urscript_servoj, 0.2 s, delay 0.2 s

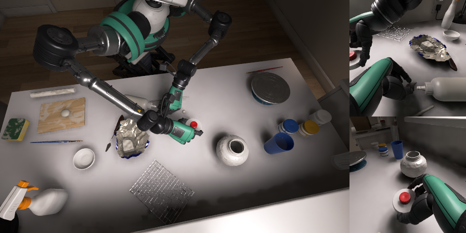R joints 17 126 -16 111 6 23 153, 574 -314 64, 5 64 -76, 100 -8 0, 43, tips 15 8 125, 15 87 125, 6 46 62, -10 43 56, -22 41 51. L joints 107 -5 -87 87 80 -45 55, 401 -318 30, -46 -36 -81, -64 76 3, 0, tips 15 -35 124, 16 -57 125, 6 -43 74, -10 -40 66, -22 -39 60. Torso joints 64. Camera 650 -579 708, -23 36 -90, 82 57 2
servoj([0.3008, 2.2004, -0.2798, 1.9333, 0.1050, 0.4027, 2.6741]) # right
rq_move(140) # right
set_thumb([0.015, 0.008, 0.125]) # right
set_index([0.015, 0.087, 0.125]) # right
set_middle([0.006, 0.046, 0.062]) # right
set_ring([-0.010, 0.043, 0.056]) # right
set_little([-0.022, 0.041, 0.051]) # right
servoj([1.8644, -0.0836, -1.5124, 1.5145, 1.4021, -0.7924, 0.9614]) # left
rq_move(254) # left
set_thumb([0.015, -0.035, 0.124]) # left
set_index([0.016, -0.057, 0.125]) # left
set_middle([0.006, -0.043, 0.074]) # left
set_ring([-0.010, -0.040, 0.066]) # left
set_little([-0.022, -0.039, 0.060]) # left
set_torso([0.064])

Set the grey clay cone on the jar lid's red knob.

rq_move(181) # right
set_thumb([0.015, 0.017, 0.124]) # right
set_index([0.016, 0.078, 0.125]) # right
set_little([-0.021, 0.041, 0.052]) # right
servoj([1.8528, -0.0852, -1.5208, 1.5116, 1.3918, -0.7840, 0.9606]) # left
set_thumb([0.016, -0.039, 0.123]) # left
set_index([0.017, -0.051, 0.124]) # left
set_middle([0.006, -0.043, 0.073]) # left
set_ring([-0.010, -0.040, 0.065]) # left
set_little([-0.022, -0.039, 0.059]) # left
